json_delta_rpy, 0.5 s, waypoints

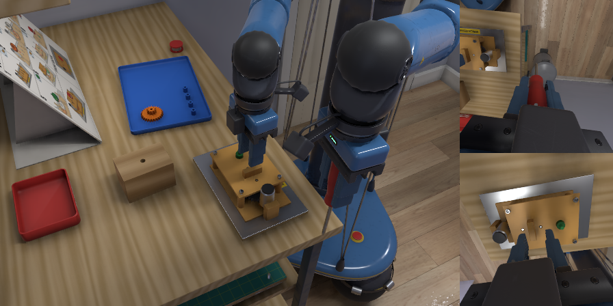R 468 -147 111, 0 0 -100, -67 -74 0, 30. L 614 23 236, 0 -1 -100, 77 64 0, 27. Base. Camera 1045 14 723, -66 -23 -72, -34 94 0

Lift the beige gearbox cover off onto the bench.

{"right": {"position": {"x": 5.5, "y": 7.0, "z": 0.8}, "rotation": {"roll": 0.3, "pitch": -0.1, "yaw": -0.8}}, "left": {"position": {"x": -0.9, "y": -1.5, "z": 0.5}, "rotation": {"roll": 0.1, "pitch": -0.1, "yaw": 0.0}, "grip": 0.00}, "base": {"forward": 0.0, "left": -0.1, "turn_left": 0.0}}
